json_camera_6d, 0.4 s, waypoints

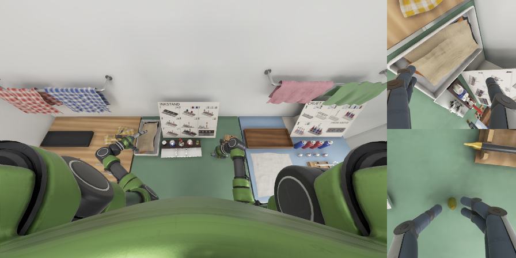R 185 197 941, 4 46 89, 100 -2 -4, 34, tips 0 -27 145, 12 25 146, -12 25 147. L -368 79 895, 32 -3 95, 53 -82 -21, 126, tips 0 75 145, 12 -74 147, -12 -74 147. Base. Head 0 63. Camera 959, 0 -46 -89
{"right": {"position": [0.185, 0.197, 0.941], "rotation": [0.004, -0.889, 0.459, 0.999, -0.016, -0.039], "gripper": 0.034, "thumb": [0.000, -0.027, 0.145], "index": [0.012, 0.025, 0.146], "middle": [-0.012, 0.025, 0.147]}, "left": {"position": [-0.368, 0.079, 0.895], "rotation": [-0.787, -0.567, 0.242, 0.530, -0.823, -0.206], "gripper": 0.126, "thumb": [0.000, 0.075, 0.145], "index": [0.012, -0.074, 0.147], "middle": [-0.012, -0.074, 0.147]}, "base": [0.000, 0.000, 0.000], "head": [0.002, 1.093]}

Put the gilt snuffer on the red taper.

{"right": {"position": [0.185, 0.202, 0.952], "rotation": [0.004, -0.889, 0.457, 0.999, -0.016, -0.039], "gripper": 0.034, "thumb": [0.000, -0.027, 0.145], "index": [0.012, 0.025, 0.147], "middle": [-0.012, 0.025, 0.147]}, "left": {"position": [-0.368, 0.079, 0.895], "rotation": [-0.787, -0.568, 0.242, 0.530, -0.823, -0.206], "gripper": 0.126, "thumb": [0.000, 0.075, 0.145], "index": [0.012, -0.073, 0.146], "middle": [-0.012, -0.074, 0.147]}, "base": [0.000, 0.000, 0.000], "head": [0.002, 1.093]}
